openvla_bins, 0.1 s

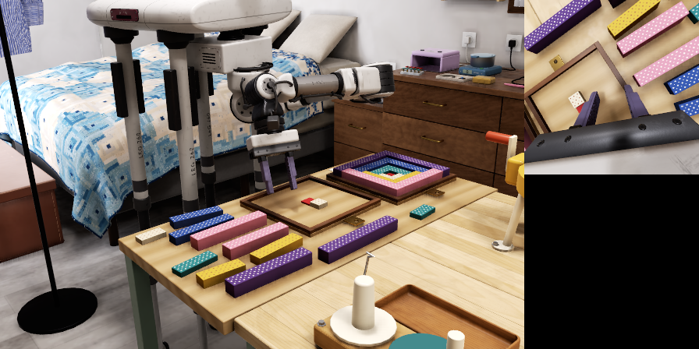R 44 27 1240, 19 98 -7, -94 16 -30, 45. Camera 1391, -4 -94 -35

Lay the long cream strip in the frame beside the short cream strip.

115 129 124 127 142 134 105
